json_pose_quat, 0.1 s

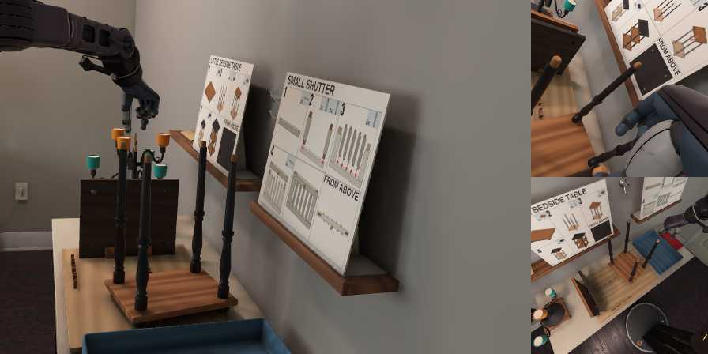R 467 -174 494, 0 0 -100, 72 70 0, 26, tips 13 13 104, 13 66 105, 5 36 62, -8 33 56, -18 33 50. Base. Camera 271 -1473 707, 36 91 -23, 93 -35 9
{"arm": {"position": [0.467, -0.174, 0.494], "rotation": [0.003, 0.389, 0.921, 0.000], "gripper": 0.026, "thumb": [0.013, 0.013, 0.104], "index": [0.013, 0.066, 0.105], "middle": [0.005, 0.036, 0.062], "ring": [-0.008, 0.033, 0.056], "little": [-0.018, 0.033, 0.050]}, "base": [0.000, 0.000, 0.000]}

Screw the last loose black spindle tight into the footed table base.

{"arm": {"position": [0.462, -0.176, 0.490], "rotation": [0.002, 0.303, 0.953, 0.000], "gripper": 0.020, "thumb": [0.013, 0.019, 0.104], "index": [0.013, 0.061, 0.105], "middle": [0.005, 0.036, 0.063], "ring": [-0.008, 0.033, 0.055]}}
